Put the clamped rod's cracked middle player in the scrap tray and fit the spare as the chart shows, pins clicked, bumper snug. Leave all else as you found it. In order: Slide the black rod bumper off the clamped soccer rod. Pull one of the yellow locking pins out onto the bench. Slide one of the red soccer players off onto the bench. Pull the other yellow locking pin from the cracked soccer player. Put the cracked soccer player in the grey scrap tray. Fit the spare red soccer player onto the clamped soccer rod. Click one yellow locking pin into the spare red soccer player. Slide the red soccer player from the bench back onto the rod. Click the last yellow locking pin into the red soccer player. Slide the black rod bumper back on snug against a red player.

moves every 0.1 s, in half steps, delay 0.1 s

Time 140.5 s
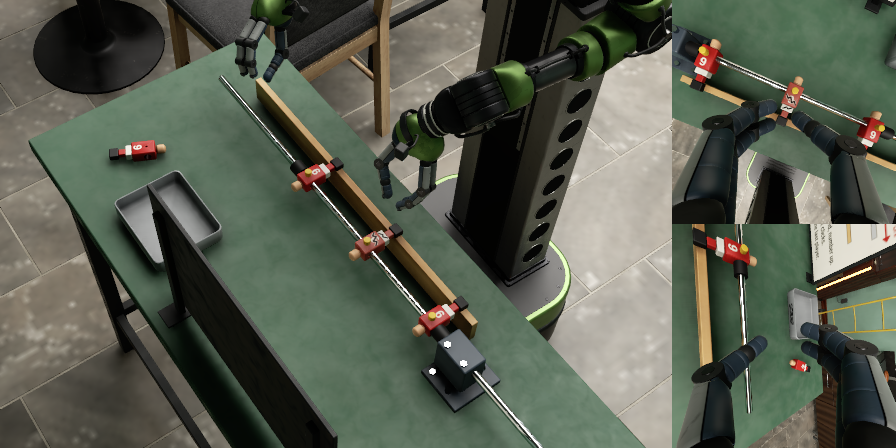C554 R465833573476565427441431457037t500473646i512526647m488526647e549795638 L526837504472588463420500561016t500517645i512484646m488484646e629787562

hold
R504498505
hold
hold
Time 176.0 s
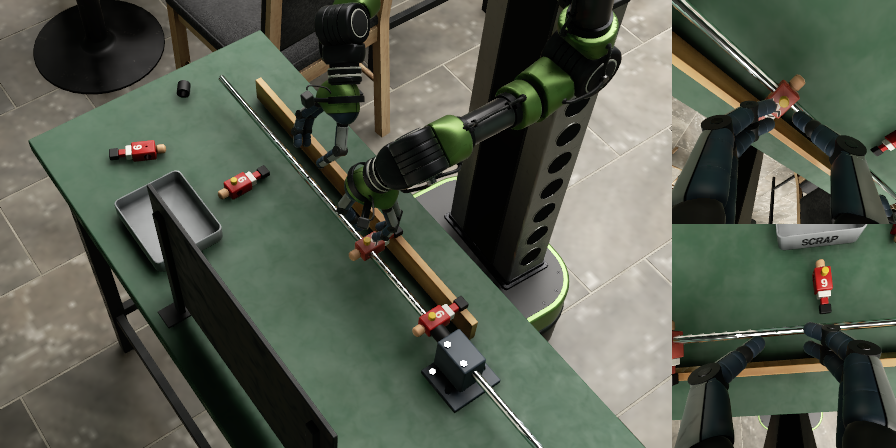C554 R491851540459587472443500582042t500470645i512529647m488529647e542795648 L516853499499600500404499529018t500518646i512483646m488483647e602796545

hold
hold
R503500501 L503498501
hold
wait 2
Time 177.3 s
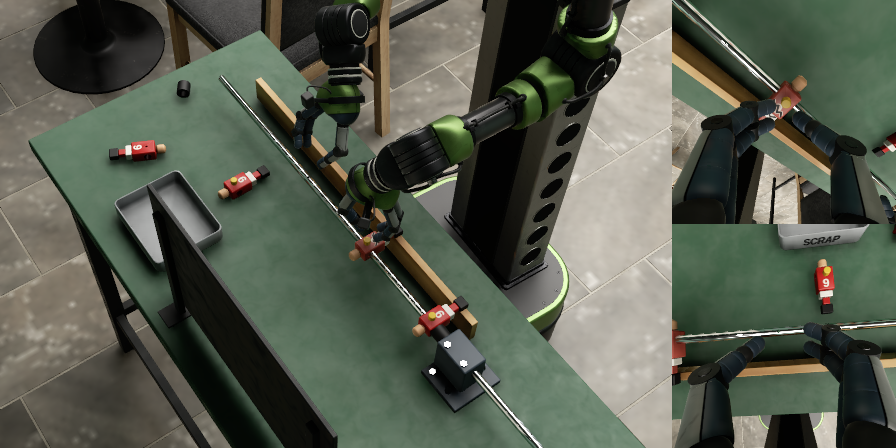C554 R491851540459587471442500582042t500470645i512529647m488529647e542795648 L516853499500600500404500529018t500518646i512483646m488483647e602796545

L498526501
L498536501
R501500502 L498534501
L498522501
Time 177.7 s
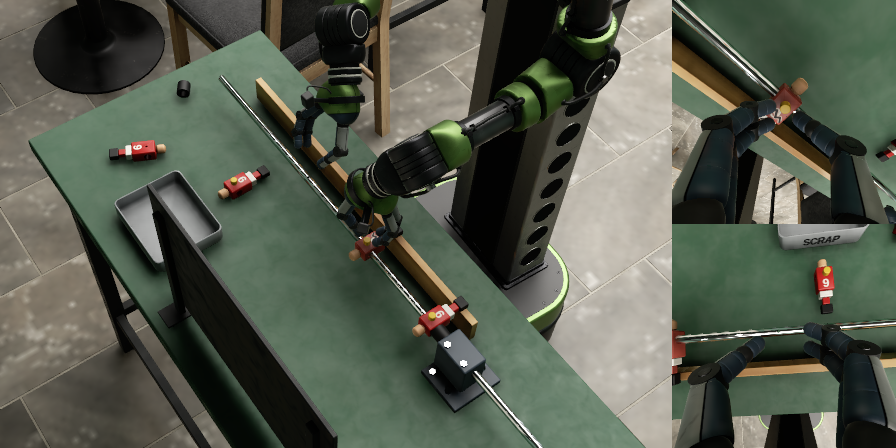C554 R491851540459587471443500582042t500470645i512529647m488529647e542795648 L516857499500600500404500529018t500518646i512483646m488483647e602796545

L501510502
hold
hold
Lt500495500i500505500m500505500
hold
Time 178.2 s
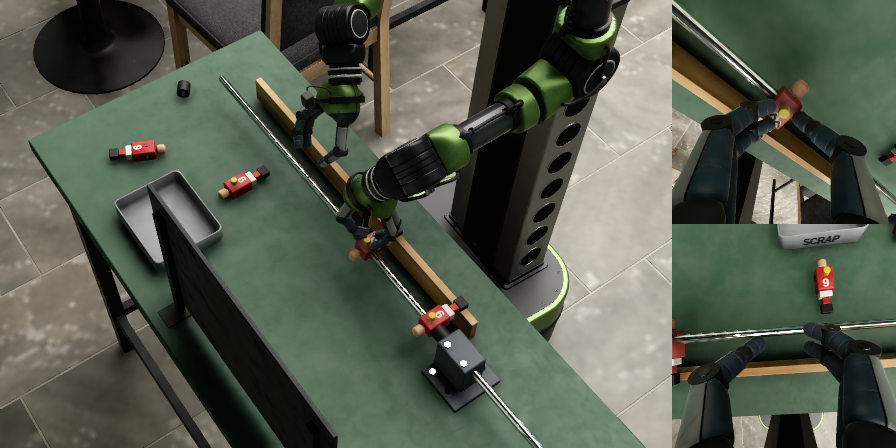C554 R491851540459587471443500582042t500470645i512529647m488529647e542795648 L516859499500600500404500529018t500518646i512483647m488483647e602796545

Lt500495500
Lt500495500i500505500m500505500
Lt500495500i500505500m500505500
L503502501t500495500i500501500m500505500
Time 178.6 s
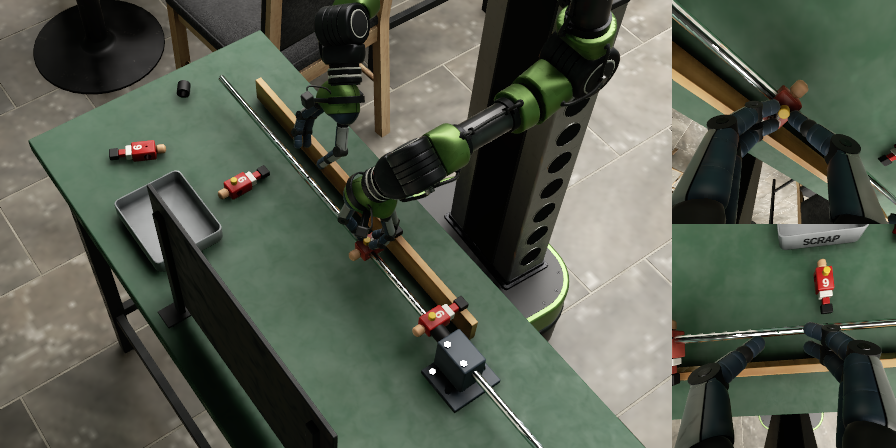C554 R491851540459587471443500582042t500470645i512529647m488529647e542795648 L515859499500600500404500529007t500512646i512487647m488489647e602796545

Lt500500499m500505500
Lt500501499i500500499m500505500
Lt500489495i500510496m500506497
Lt500479490i500517493m500512493
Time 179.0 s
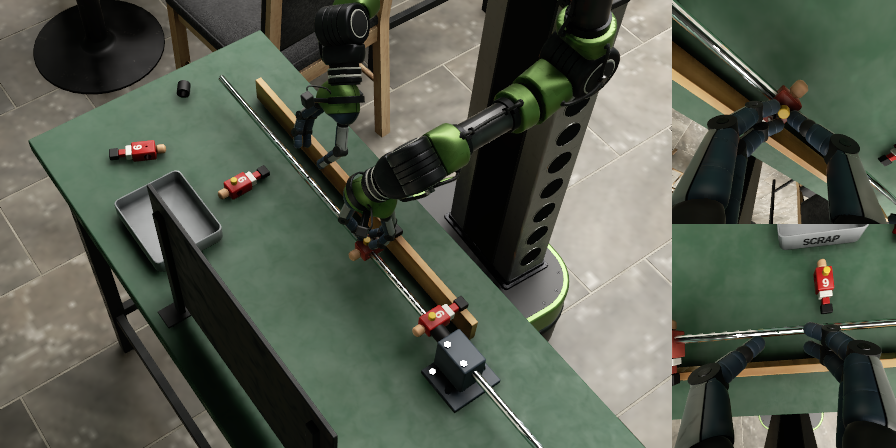C554 R491851540459587471443500582042t500470645i512529647m488529647e542795648 L515859499500600500404500529004t500512645i512487647m488494647e602796545

Lt500472485i500523490m500517490
Lm500513492
Lt500477486i500524489m500510494
Lt500477487
hold
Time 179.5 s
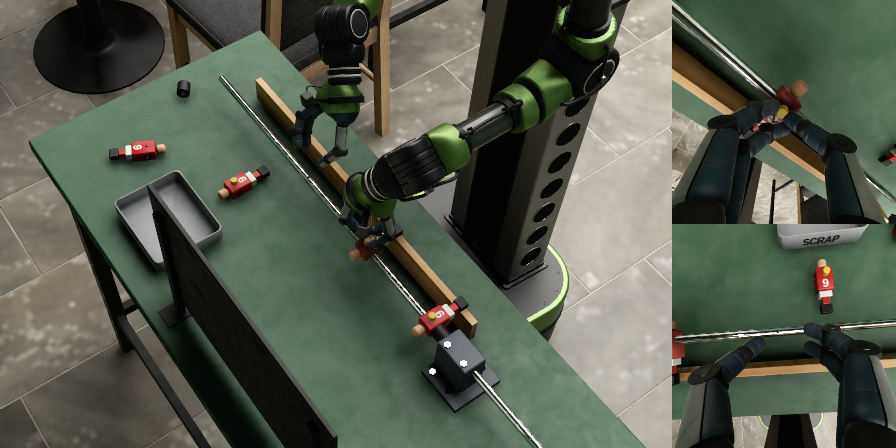C554 R491851540459587471443500582042t500470645i512529647m488529647e542795648 L515859499500600500404500529000t500508644i512487647m488502642e602796545

hold
L503494501
L503488501
L503482501
L503476501
hold
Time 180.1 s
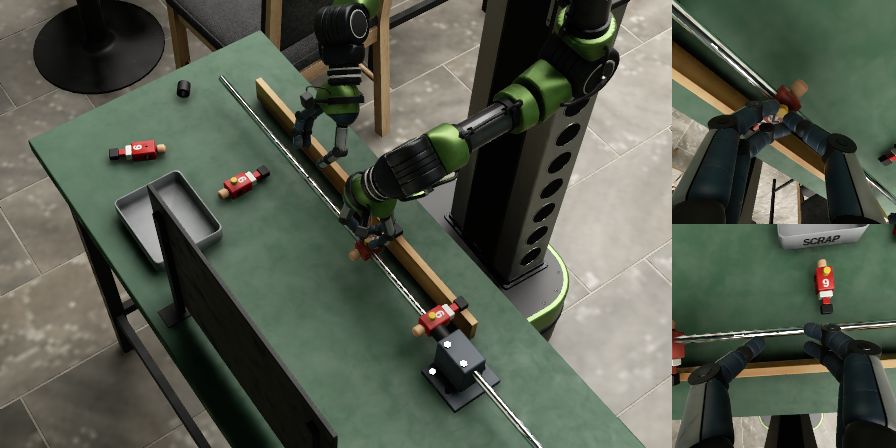C554 R491851540459587471443500582042t500470645i512529647m488529647e542795648 L515859499500600500404500529000t500508644i512487647m488502642e602796545

L503482501i500526486
L503488501
hold
hold
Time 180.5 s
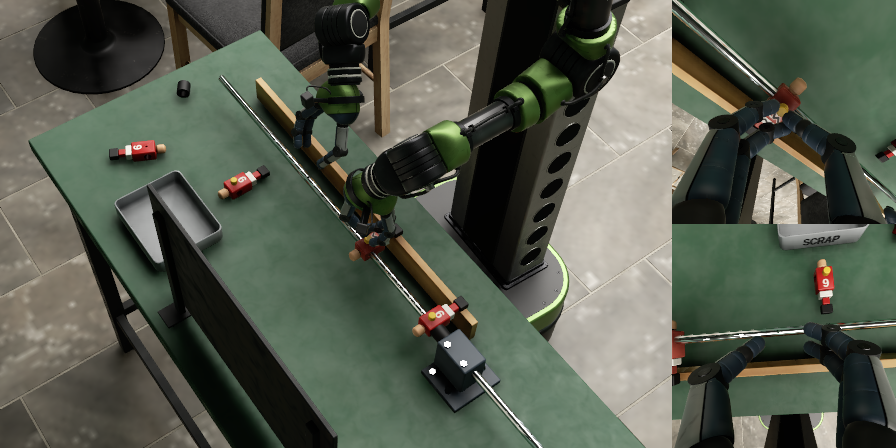C554 R491851540459587471443500582042t500470645i512529647m488529647e542795648 L515856499500600500404500529000t500507644i512487647m488502642e602796545

Lt500479488i500527486m500509495
L501492502t500483491i500522489m500506497
L501478502t500488494i500519492m500503499
L503468501t500493497i500515494m500499501
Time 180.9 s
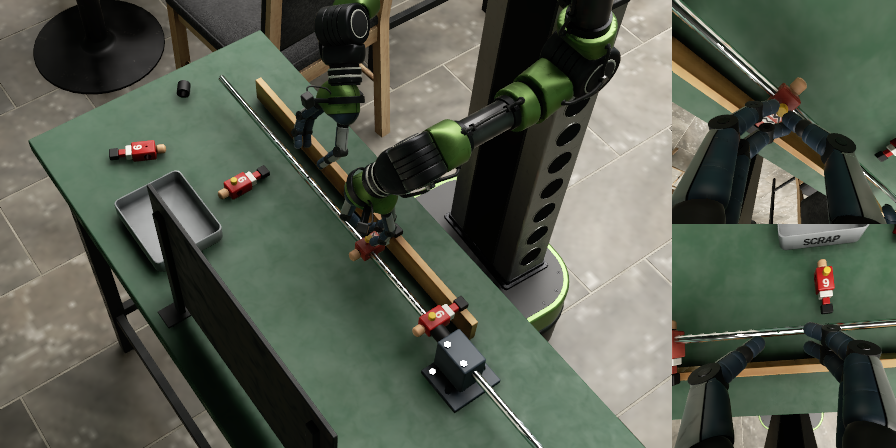C554 R491851540459587471442500582042t500470645i512529647m488529647e542795648 L516856499500600500404500529000t500507644i512487648m488502642e602796545

L503462501
L503470503t500498500i500511496m500496502
Lt500499500m500496502
L501492502
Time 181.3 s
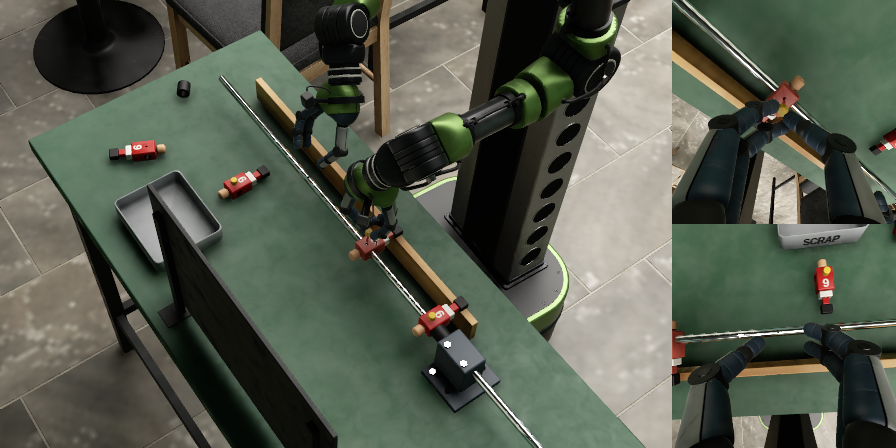C554 R491851540459587471443500582042t500470645i512529647m488529647e542795648 L516850499500600500404500529000t500508645i512487648m488500643e602796545

Lt500497499i500510496m500497501
Li500509496
hold
R504498500 L502498499
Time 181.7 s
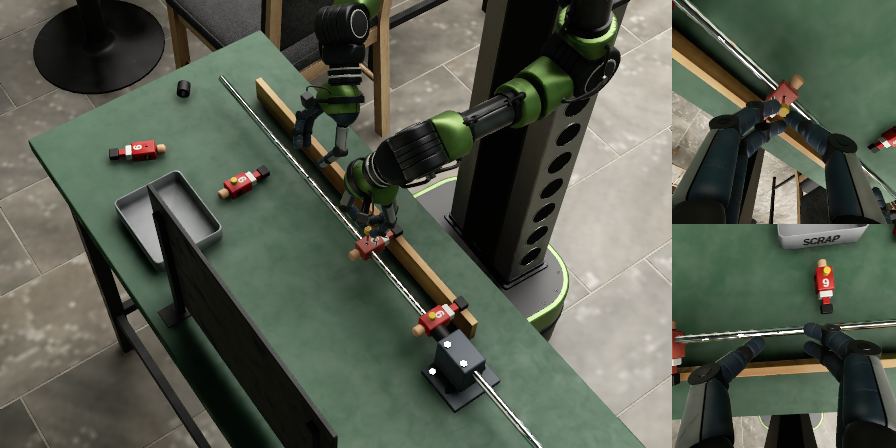C554 R491851540459587471443500582042t500470645i512529647m488529647e542795648 L515850499500600500404500529001t500510646i512488647m488496645e602796545

R514500487 L505492491498500501500
R529502470 L508486479496500502500i500508497
R547504447 L514486451490500502500
R562506430 L520490424484500504500
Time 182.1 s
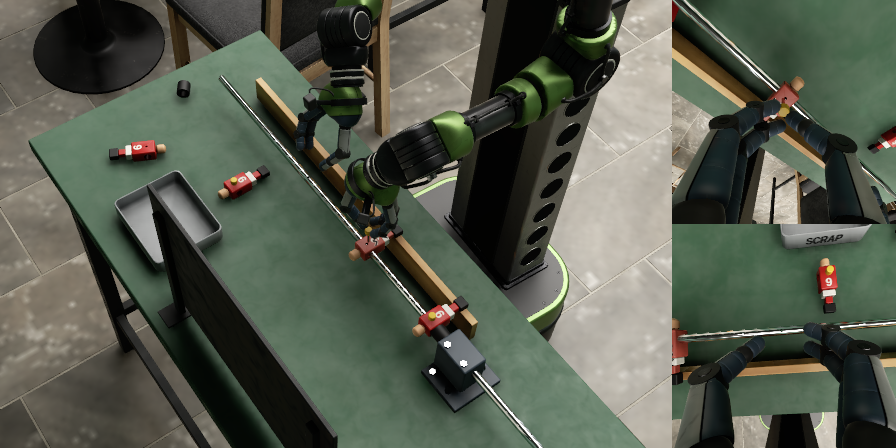C554 R493851538459587471443500582042t500470645i512529647m488529647e541795647 L516849498500600499404500529001t500510646i512488647m488496645e602796545

R573506417 L525494396479500507500
R581506409 L530496381477500508500
R585506408 L532498371473500507500
R585506408 L532498371473500507500t500494498i500509496m500501500
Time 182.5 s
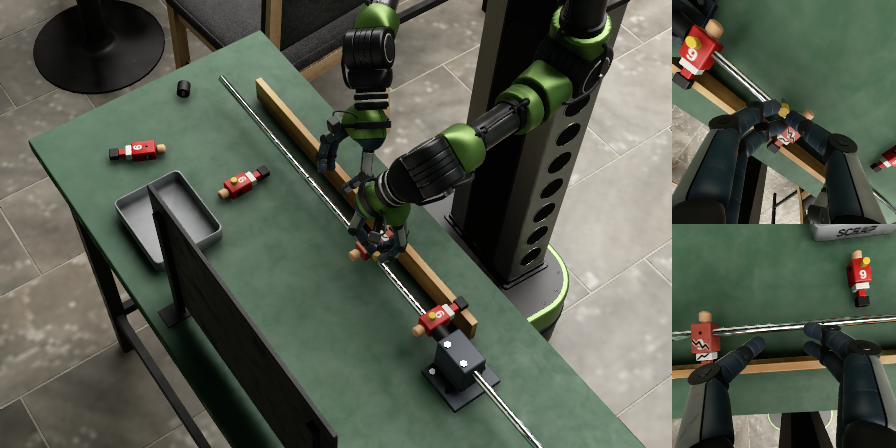C554 R504852525459587472443500582042t500470645i512529647m488529647e536796640 L519847482496599489404500529001t500510646i512488647m488496645e599796545

R580506412 L533498373473500507500t500493497i500510495m500502499
R572506419 L531496383475500506500t500492497i500511495
R560504436 L526496402478500505500t500492497i500512495m500503499
R544502455 L518496429484500504500t500491497i500513495m500503499
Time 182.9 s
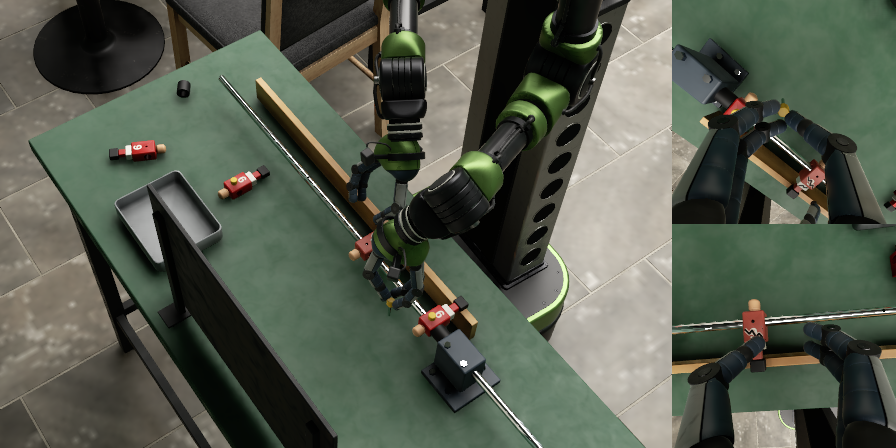C554 R517854510459586472443500582042t500470645i512529647m488529647e534797626 L525847460492596474404500529000t500509645i512487647m488497644e594797541

R527500476 L511498460490500502500
Lt500494498m500501500
Lt500497499i500510496m500498501
Lt500498499i500509496m500497501
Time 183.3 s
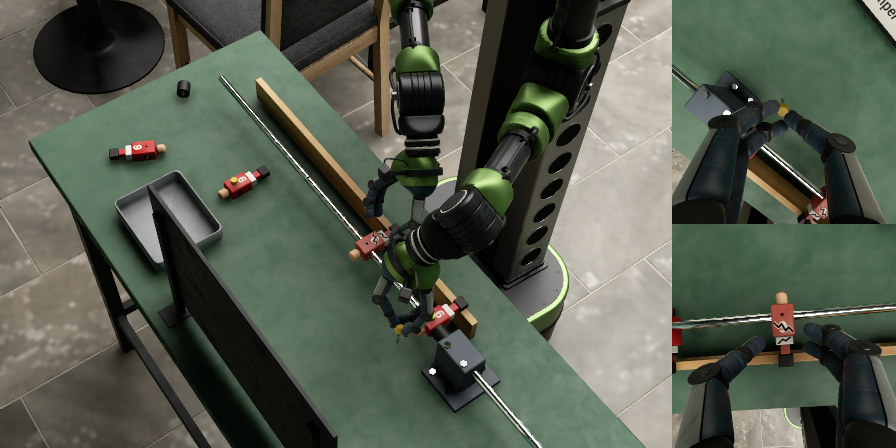C554 R523854503459587471443500582042t500470645i512529647m488529647e534796620 L527847450490594468404500530000t500509645i512487647m488498644e592797538

hold
hold
Li500508497
hold
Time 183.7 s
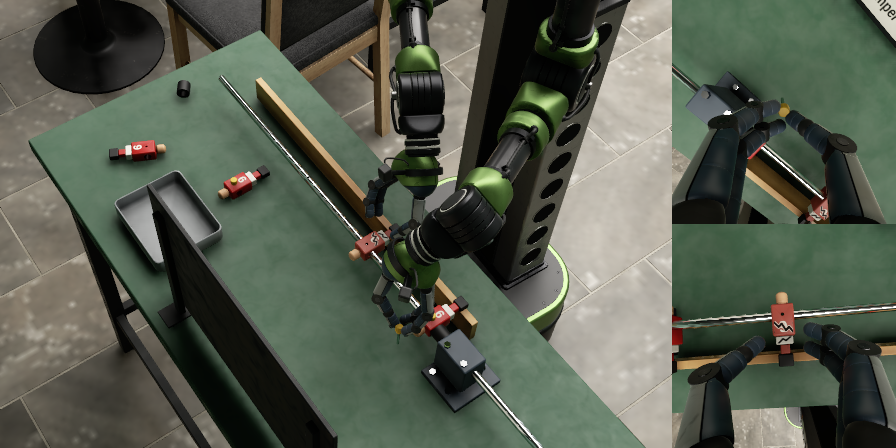C554 R523854504459587471443500582042t500470645i512529647m488529647e534796620 L527847450490594467404500529002t500510646i512488647m488496645e592797538

hold
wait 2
L498498505
hold
hold
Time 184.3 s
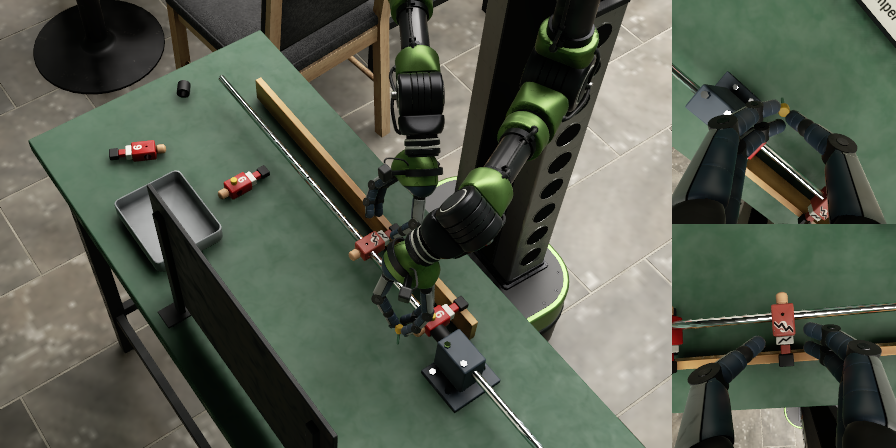C554 R523854503459587471443500582042t500470645i512529647m488529647e534796620 L527847450490594467404500529002t500510646i512488647m488495645e592797538

hold
R498510501
R495522498
R492534497
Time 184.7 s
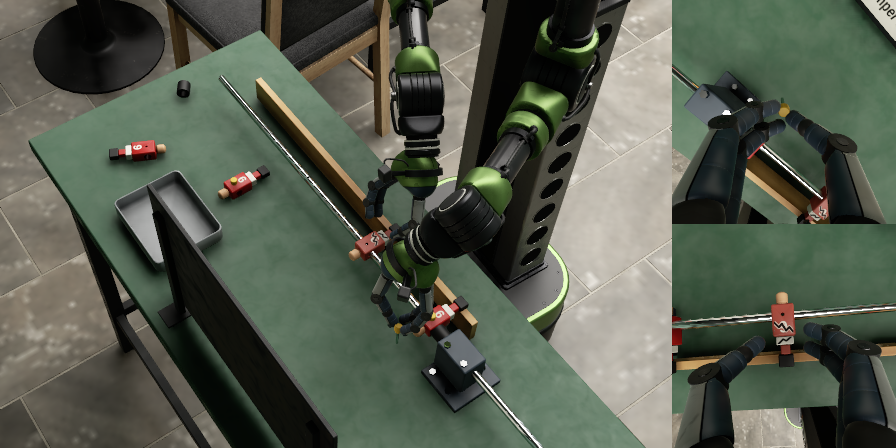C554 R523855503459587471443500582042t500470645i512529647m488529647e534796620 L527847450490594467404500529002t500510646i512488647m488495645e592797538

R491540495
R492538497
R494532496
hold
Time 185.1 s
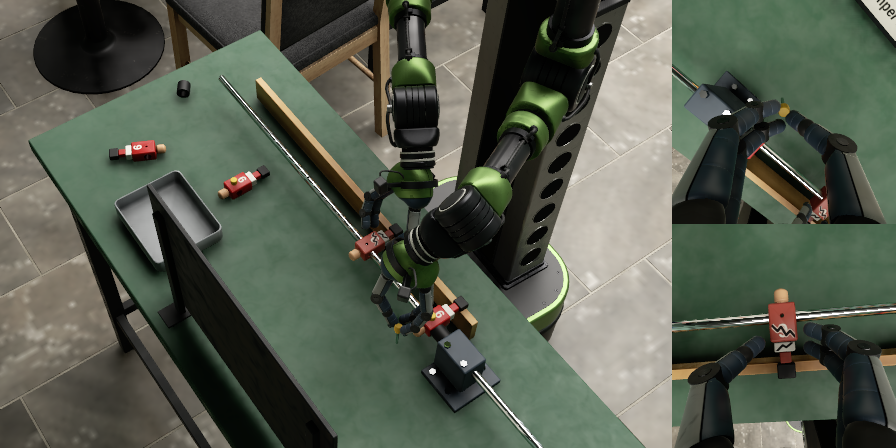C554 R522862502459587471443500582042t500470645i512529647m488529647e534796618 L527847450490594467404500529002t500510646i512488647m488495645e592797538

R498508501
hold
Rt500503501i500495500m500495500
Rt500511501i500487500m500488500
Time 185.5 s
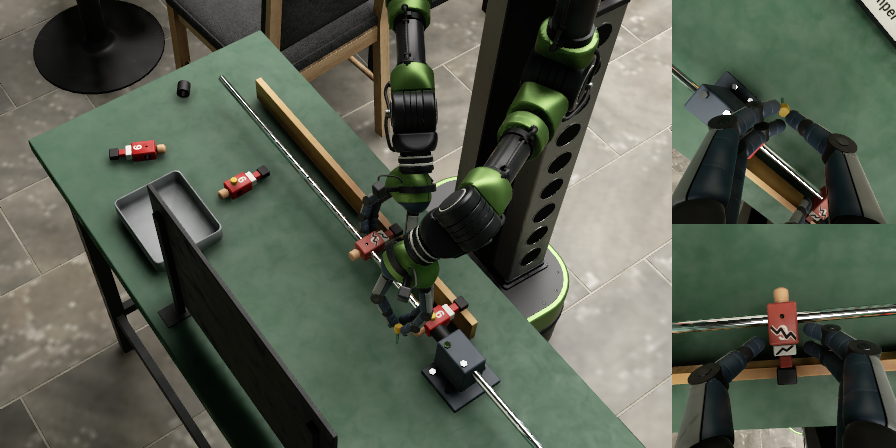C554 R521863502459587471443500582042t500470645i512529647m488529647e534796617 L527847450490594467404500529002t500510646i512488647m488495645e592797538

Rm500488500
Rt500506500i500495500m500495500
Rt500503498i500497498m500498499
Rt500508496i500493497m500496498
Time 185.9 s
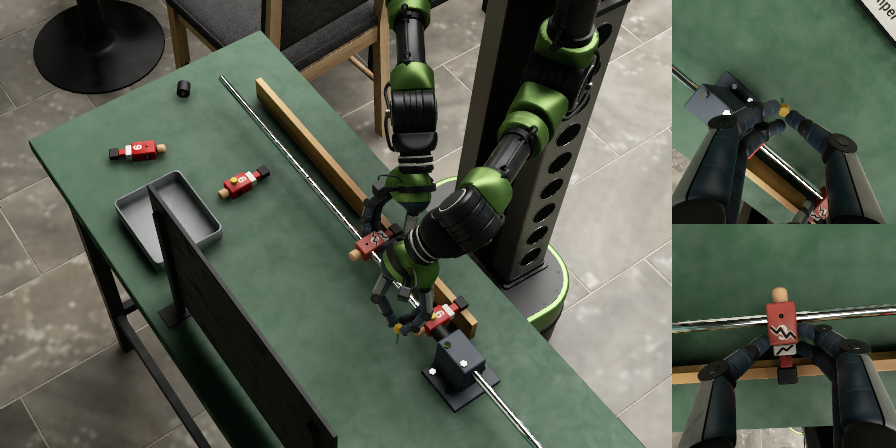C554 R521863502459587471443500582028t500477647i512522648m488520647e534796617 L527847450490594467404500529002t500510646i512488647m488495645e592797538

Rt500513495i500489496m500492497
Rt500512495
Rt500513496i500487496m500491497
Rt500512496
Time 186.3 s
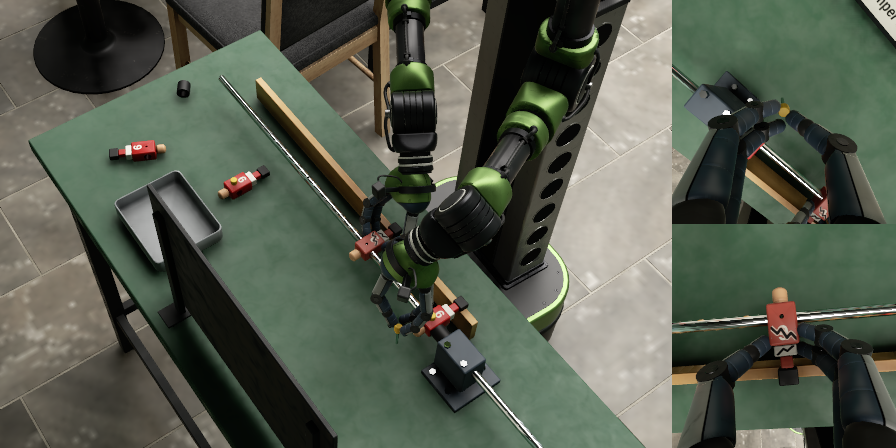C554 R521864502459587471443500582025t500478645i512522647m488520646e534796617 L527847450490594467404500529002t500510646i512488647m488495645e592797538

hold
hold
R489498520
R474498541
R454498572
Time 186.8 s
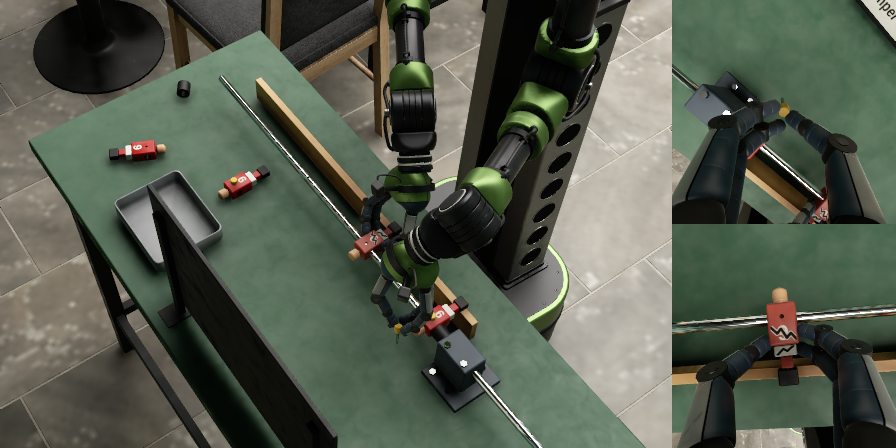C554 R520863503459587471443500582025t500478645i512522647m488519646e534796617 L527847450490594467404500529002t500510646i512488647m488495645e592797538

R440498593
R429498609
R425500615
R424498617
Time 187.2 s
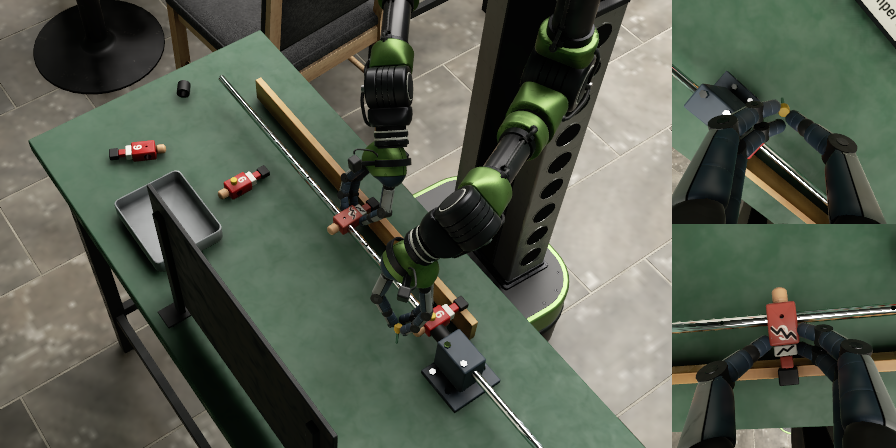C554 R510863518460587471442500582025t500478645i512522647m488519646e534797630 L527847450490594467404500530002t500510646i512488647m488495645e592797538

R424500617
R423500615
R423500615501502502500
R423498615
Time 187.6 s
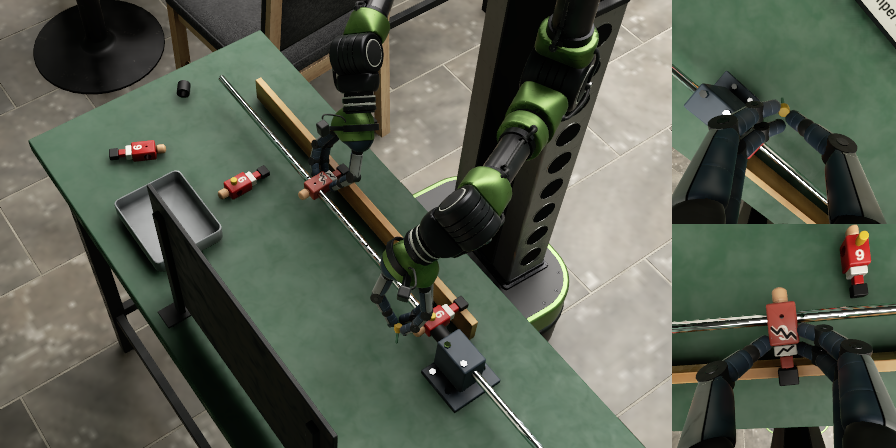C554 R496863538460587471442501582025t500478645i512522647m488519646e539796645 L527847450490594467404500529002t500510646i512488647m488495645e592797538

R424498617
R424500617
R422500618
R421500616
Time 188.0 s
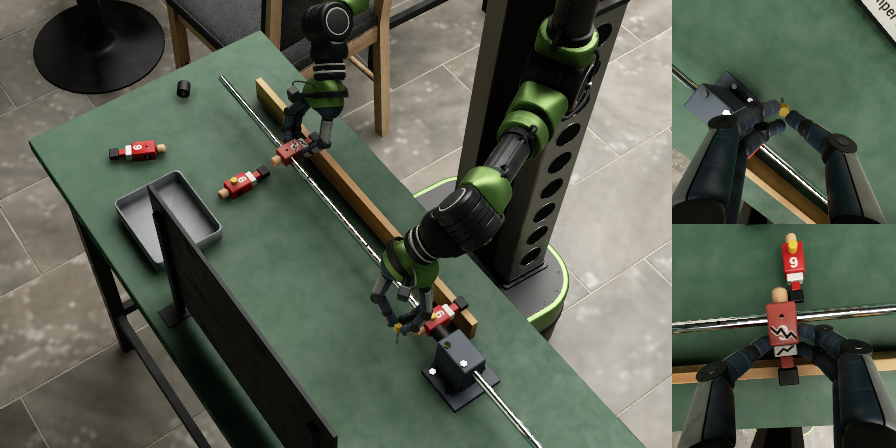C554 R483863557459587471443501582025t500478645i512522647m488519646e549793651 L527847450490594467404500529002t500510646i512488647m488495645e592797538

R421500616
R423500615
R422500618
R422500618
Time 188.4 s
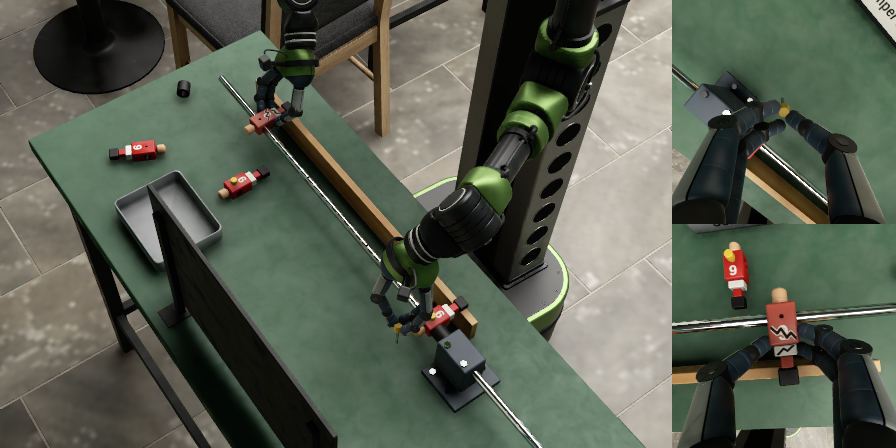C554 R469863576459586470443501582025t500478645i512522647m488519646e557793644 L527847450490594467404500529002t500510646i512488647m488495645e592797538

R422502618
R422500618
R422500618
R424500613
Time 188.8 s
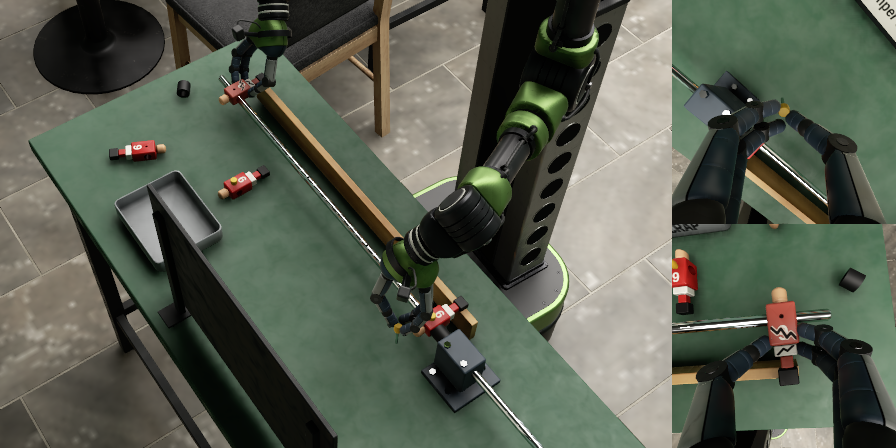C554 R456863596459586470443501582025t500478645i512522647m488519646e554795634 L527847450490594467404500529002t500510646i512488647m488495645e592797538

R426498603
R429488574
R434478543
R453480518
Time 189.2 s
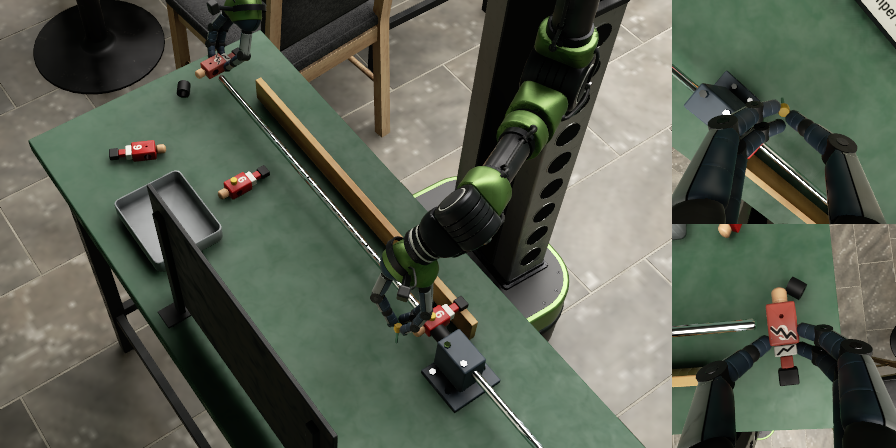C554 R443862611459586470443501582025t500478645i512522647m488519646e541796631 L527847450490594467404500529002t500510646i512488647m488495645e592797538

R476486506
hold
hold
L503498501
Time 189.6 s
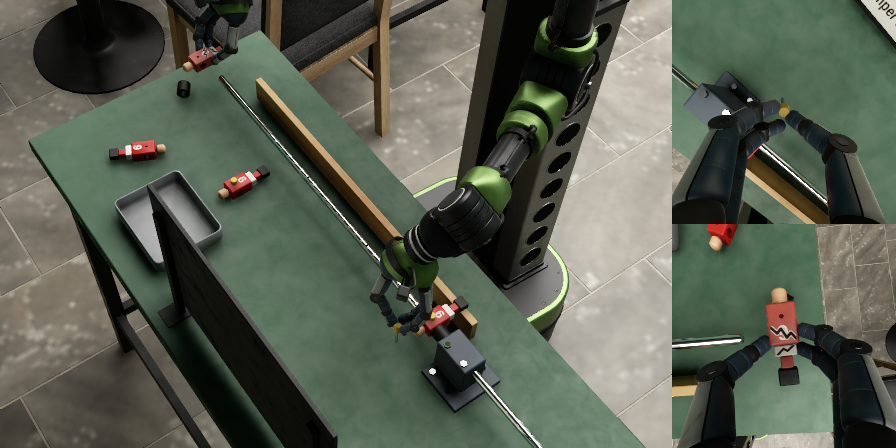C554 R438860613459587471443500582025t500478645i512522647m488519646e535797631 L527847450490594467404500529002t500510646i512488647m488495645e592797538

hold
R488492488
R466476462
R455470430
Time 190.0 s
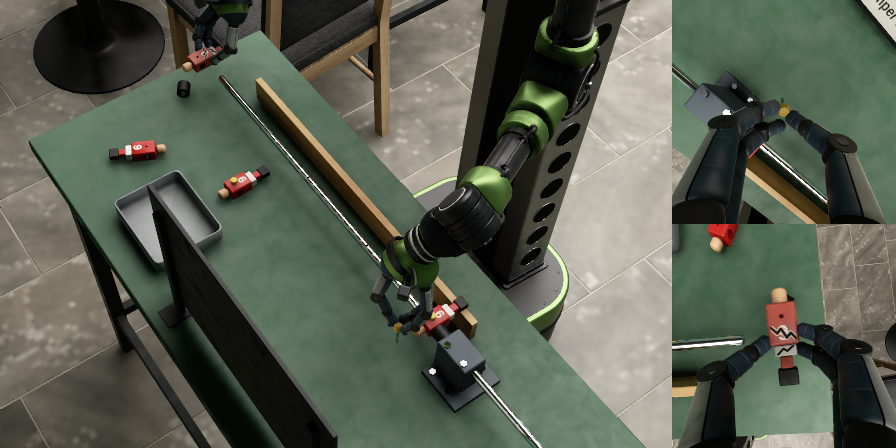C554 R437860611459587471443500582025t500478645i512522647m488519646e535797631 L527847450490594467404500529002t500510646i512488647m488495645e592797538

R460478400
R475494380
R484502370
R489506368498502501500
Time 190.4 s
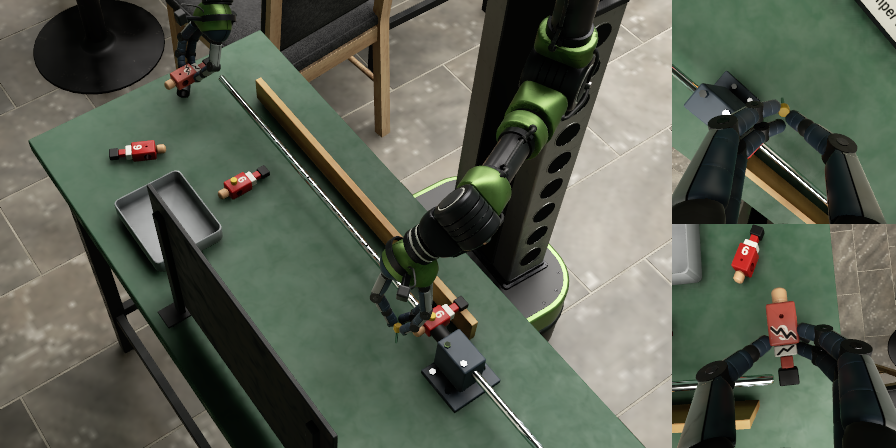C554 R431857595459587472443500582025t500478645i512522647m488519646e530797631 L527847450490594467404501529002t500510646i512488647m488495645e592797538

R491508367
R493510366
R490510365 Lt500495498i500507498
R490510365496500502500
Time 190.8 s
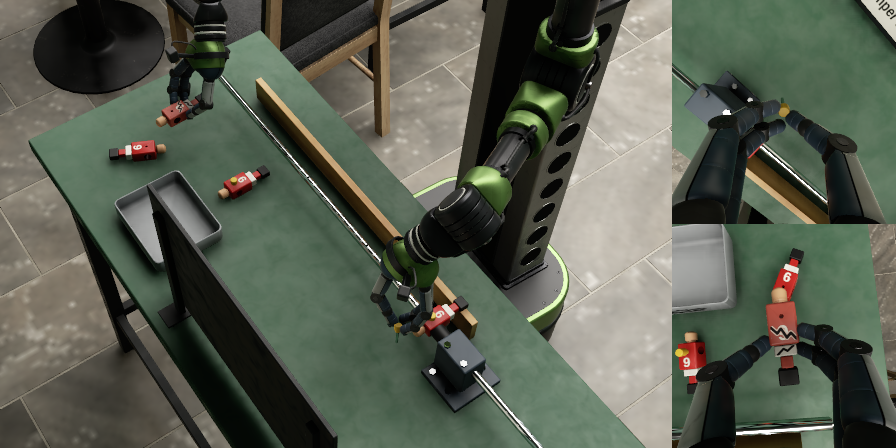C554 R429859572459587472444500583025t500478645i512522647m488519646e524796629 L527847450490594467404500529002t500510646i512488647m488495645e592797538

R490508365
R491508367
R491508367t500511497i500486495
R490510369499502503500
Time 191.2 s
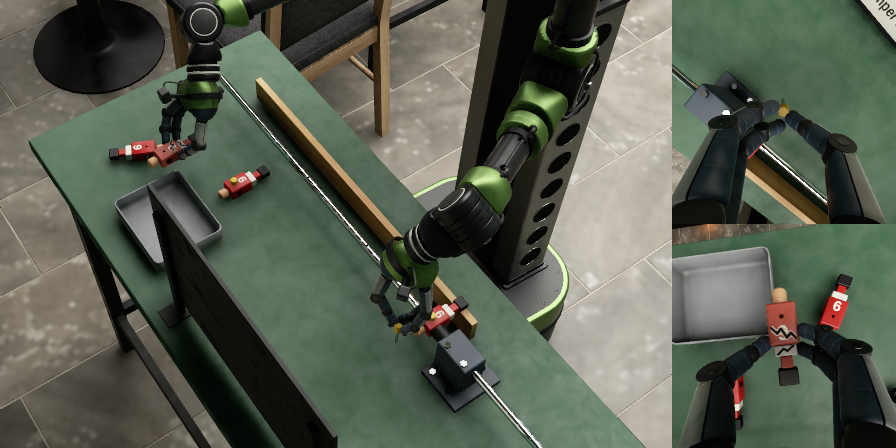C554 R427861548458586472444500583025t500478645i512522647m488519646e515794622 L527847450490594467404500529001t500510646i512487647m488495645e592797538

R489508372
R492508388
R495504411
R497502442
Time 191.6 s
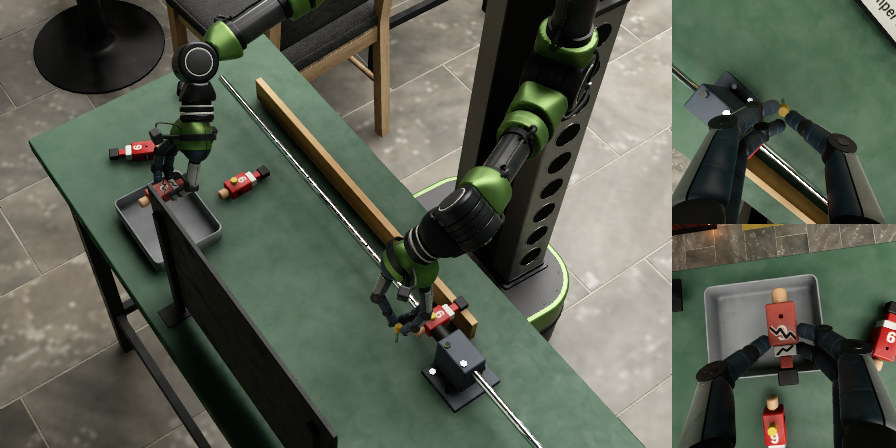C554 R425862527457586472445500583025t500478645i512521646m488519646e506790610 L527847450490594467404500529001t500510646i512487647m488495645e592797538

R501500471
R501498491
hold
hold
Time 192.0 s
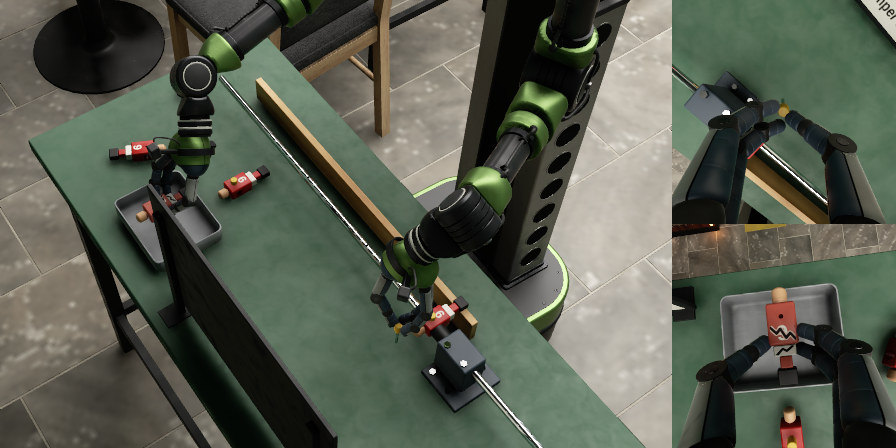C554 R425863521457586472445500583025t500478645i512521646m488519646e502787605 L527847450490594467404500529001t500510646i512487647m488495645e592797538

hold
hold
Lt500496499i500509497
hold
hold
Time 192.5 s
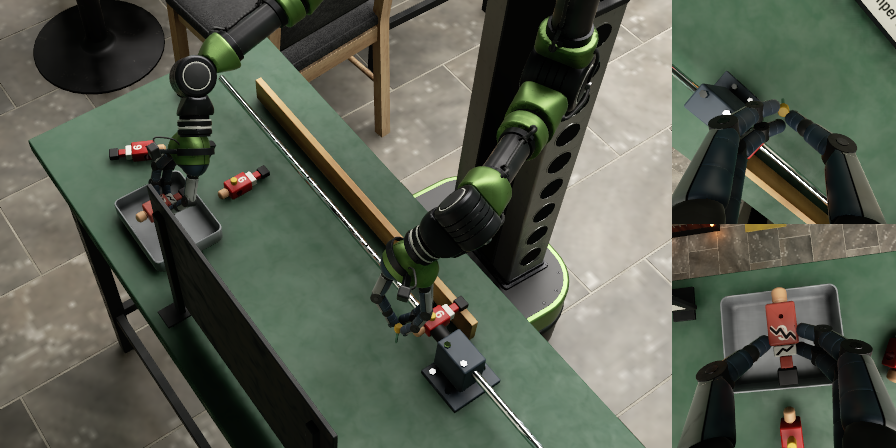C554 R425863521457586472445500583025t500478645i512521646m488519646e502787605 L527847450490594467404500529001t500510646i512487647m488495645e592797538

R502512506
R502528506
R502546506
R502552504
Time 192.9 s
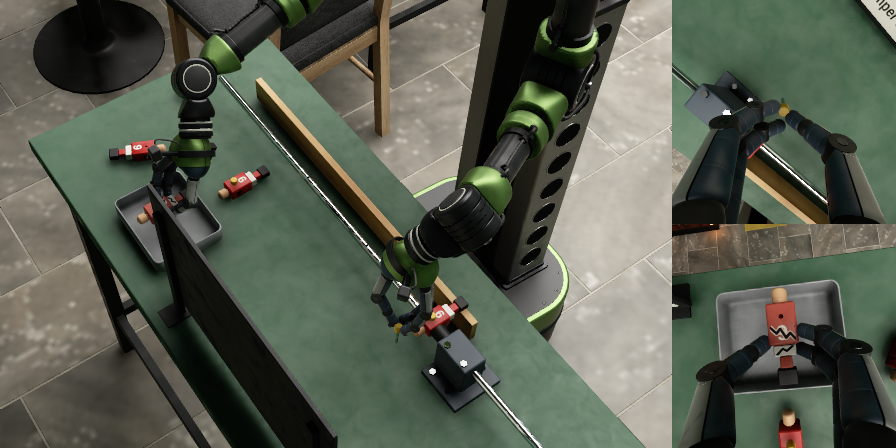C554 R425866522457586472445500583025t500478645i512521646m488519646e502787605 L527847450490594467404500529002t500510646i512488647m488495645e592797538

R502550504
R501538502t500509497i500490497m500494498
R501520502t500503499i500497499m500498499
Rt500499500i500501500m500501500
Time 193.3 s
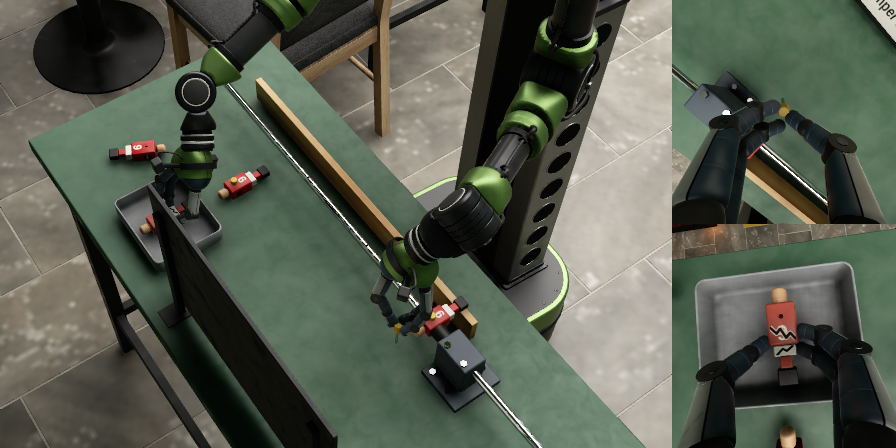C554 R425874522457586472445500583025t500478645i512521646m488519646e498784601 L527847450490594467404500529002t500510646i512488647m488495645e592797538

Rt500498500i500502500m500502500
Rt500497500i500503500m500503500
Rt500496500i500504500m500504500
R501500502t500494500i500506500m500509500
